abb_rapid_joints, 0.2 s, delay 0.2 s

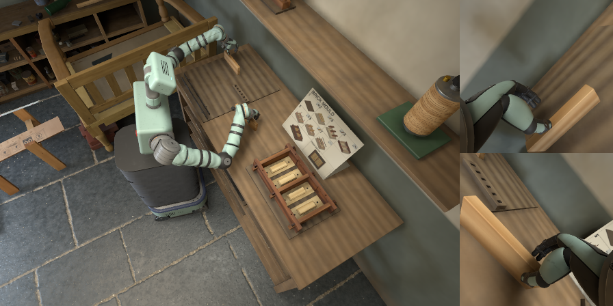R joints 64 18 -38 88 60 -97 60, 584 21 65, 1 1 -100, 90 44 1, 36, tips 13 15 105, 18 63 105, 4 64 106. L joints 41 68 -2 73 82 -87 37, 588 553 134, 0 0 -100, -97 -26 0, 36, tips 13 -15 105, 18 -63 105, 3 -63 105. Torso joints 193. Base. Camera 226 -910 1388, 11 48 -87, 97 -23 0
T_ROB_R: MoveAbsJ [64.0,18.1,-38.2,87.8,59.5,-96.6,60.0], vmax, fine, tool0;
T_ROB_R: g_MoveTo 35.8;
T_ROB_R: Set_thumb [13.0,15.0,104.6];
T_ROB_R: Set_index [17.6,63.4,105.3];
T_ROB_R: Set_middle [3.6,63.5,105.6];
T_ROB_L: MoveAbsJ [41.2,68.0,-2.0,73.2,81.8,-87.1,37.0], vmax, fine, tool0;
T_ROB_L: g_MoveTo 35.8;
T_ROB_L: Set_thumb [12.8,-15.1,104.7];
T_ROB_L: Set_index [17.6,-63.4,105.1];
T_ROB_L: Set_middle [3.4,-63.5,105.0];
Set_torso [192.7];
Set_base [0.0,0.0,0.0];

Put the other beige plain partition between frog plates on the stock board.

T_ROB_R: MoveAbsJ [67.6,13.0,-39.2,88.2,60.2,-103.9,68.1], vmax, fine, tool0;
T_ROB_R: g_MoveTo 35.7;
T_ROB_R: Set_thumb [13.2,15.1,104.6];
T_ROB_R: Set_middle [3.7,63.6,105.6];
T_ROB_L: MoveAbsJ [39.4,66.5,-2.2,73.0,79.7,-84.1,35.8], vmax, fine, tool0;
T_ROB_L: g_MoveTo 35.9;
T_ROB_L: Set_thumb [12.7,-14.7,104.9];
T_ROB_L: Set_index [18.4,-63.6,105.1];
T_ROB_L: Set_middle [3.4,-63.2,104.7];
